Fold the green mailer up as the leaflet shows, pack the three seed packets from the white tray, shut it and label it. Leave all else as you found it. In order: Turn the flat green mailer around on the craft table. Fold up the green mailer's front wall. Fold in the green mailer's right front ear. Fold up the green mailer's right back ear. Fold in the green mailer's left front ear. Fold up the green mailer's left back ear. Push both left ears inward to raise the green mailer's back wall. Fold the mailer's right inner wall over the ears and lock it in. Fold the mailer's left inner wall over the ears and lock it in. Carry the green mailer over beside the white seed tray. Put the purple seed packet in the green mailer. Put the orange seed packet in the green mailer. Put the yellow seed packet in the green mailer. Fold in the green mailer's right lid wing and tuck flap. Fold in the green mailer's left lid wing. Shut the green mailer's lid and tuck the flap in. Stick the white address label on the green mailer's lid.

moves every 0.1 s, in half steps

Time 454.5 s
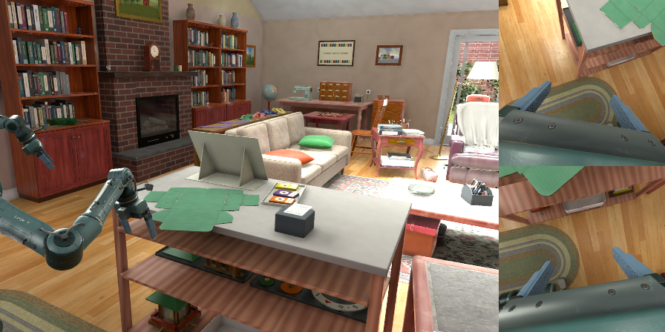C515 R409642547521596516587489453110e385616469 L288608644546585526549500413110e191553608

R481510591501478480500e509500564
R477504587499476478500e508496566
R473498586497476476500e508490566
R471496584497474474500e506484566
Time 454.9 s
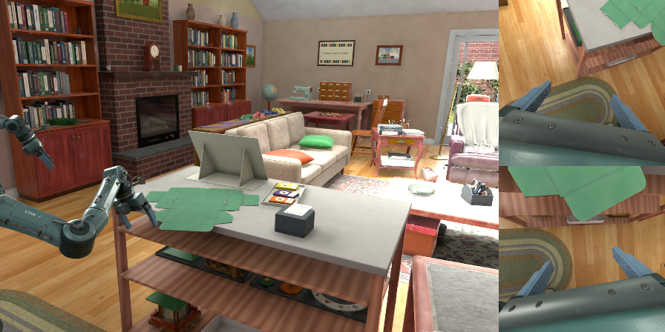C515 R404643566533592520591474469110e387615483 L288608644546585526549500413110e191553608

R470492578497474474500e505476562
R472490572494474472500e503474558
R474486568494476470500e501472556
R473484562494476470500e501468552
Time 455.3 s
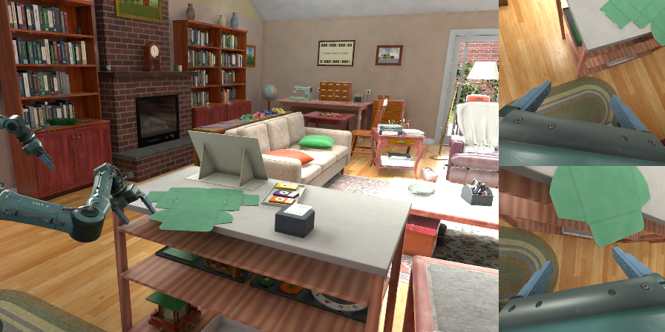C515 R398641582548585524588454487110e387609496 L288608644546585526549500413110e191553608

R477482555494478472500e499466550
R481482549492478472500e498464544
R484480545492480470500e496462542
R488480539494482470500e496464536
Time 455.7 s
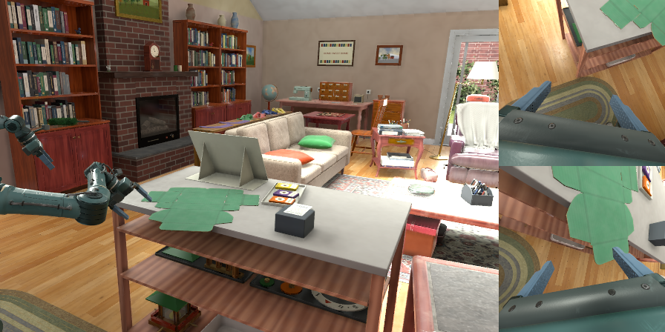C515 R394637593561574528577436503110e387602507 L288608644546585526549500413110e191553608

R492478532494484472500e496464532
R494478528495486474500e496464528
R495478526495488474500e494466528
R497480522495488476500e493468524
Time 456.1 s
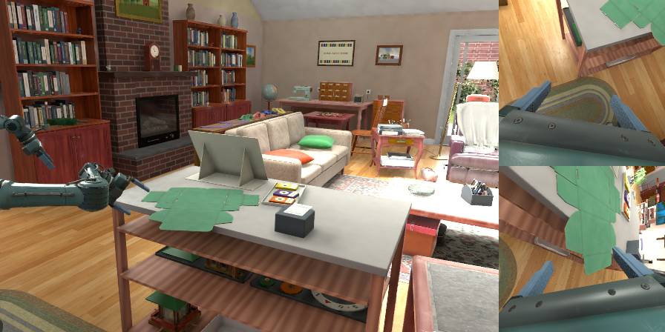C515 R392632599571562533561422514110e386594513 L288608644546585526549500413110e191553608

R499480518495490480500e495476516
R501482514497492484500e495480514
R503486512497494486500e497480510
R503488510497496488500e497480510
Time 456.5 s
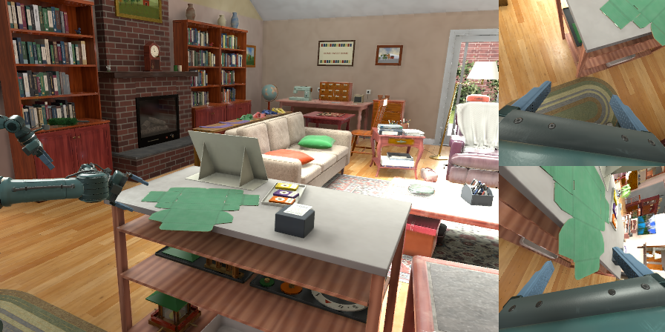C515 R393629602577553536549415520110e385589516 L288608644546585526549500413110e191553608

R500490506498496492500
R500494502500498494500
hold
R500500500500500500500
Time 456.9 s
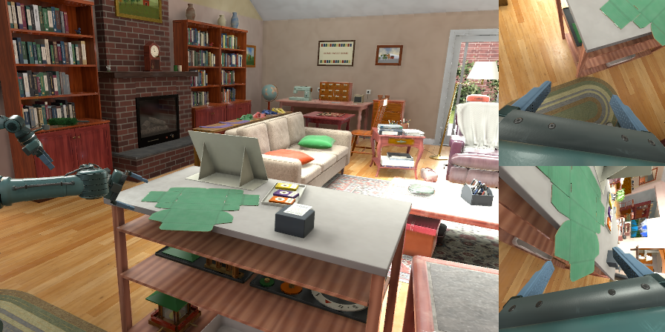C515 R393627603579550537545413521110e384588517 L288608644546585526549500413110e191554608

hold
hold
R500516500504500492460
R500532500509500481460
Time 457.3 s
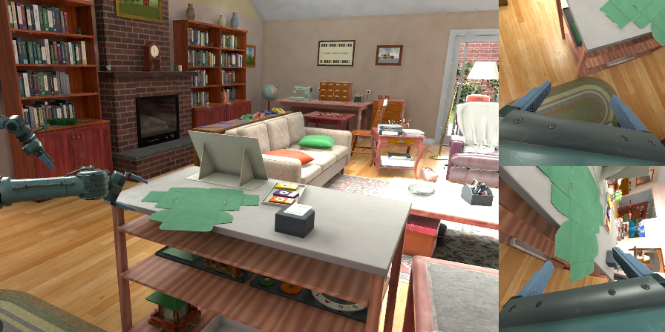C515 R393630603580546537542411520110e384588518 L288608644546585526549500413110e191554608

R498548500511500475460
R498554500514500471500
R498558498514500467500e481542523
R500558498514500467460e475544527
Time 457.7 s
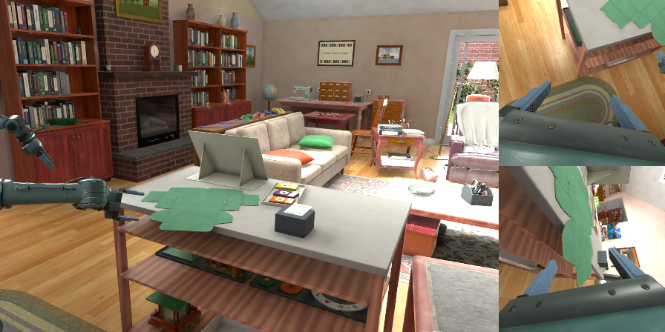C515 R393641603588523541521403510091e381597521 L288608644546585526549500413110e191553608

R506554504512500471460
R514550507511500475460
R527536513507500484460
R537522516505500490461
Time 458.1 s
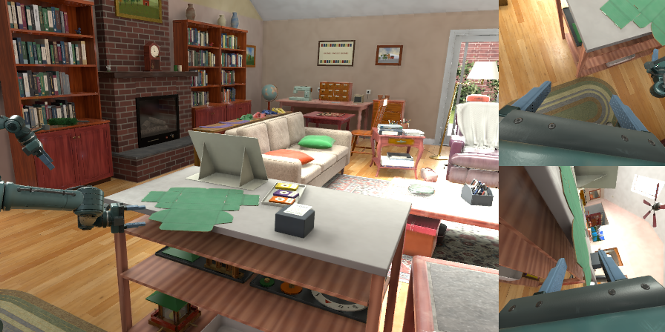C515 R397650605591506541506400503055e376606526 L288608644546585526549500413110e191553608

R543512518
R543510520
R541506520
R535506516
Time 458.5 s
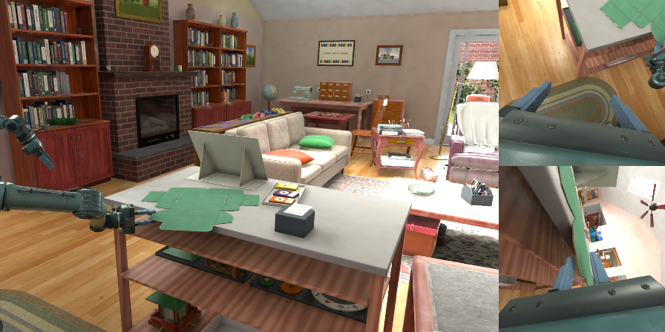C515 R406652609591505541504400502030e375607527 L288608644546585526549500413110e191553608

R521504509
hold
hold
R500498500500500500470
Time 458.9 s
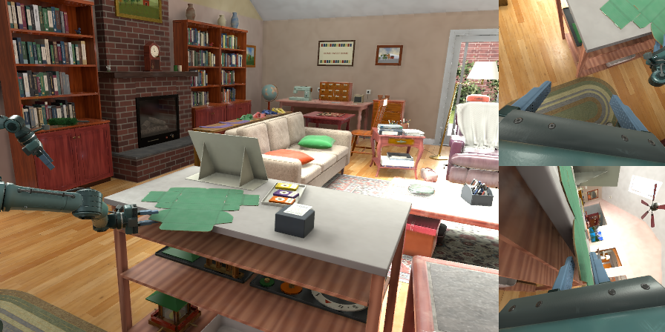C515 R407653610591505541505400502029e375608527 L288608644546585526549500413110e191553608

hold
hold
hold
hold
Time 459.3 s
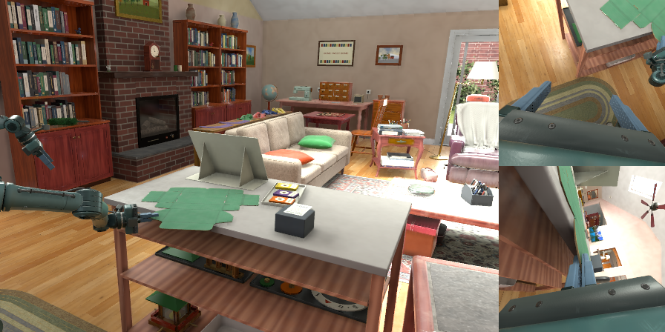C515 R408652610591505541505400502002e375608527 L288608644546585526549500413110e191553608

hold
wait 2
R490500495500498500500
R479500487500496500500e508490494
R473502483500494500500
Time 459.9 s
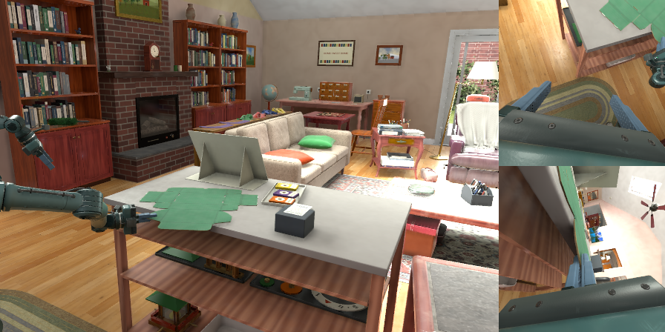C515 R405653609590505543504400502002e375607526 L288608644546585526549500413110e191553608

R475502481498492500500
R477502481498490500500
R479500479500486500500
R483500479500484500500
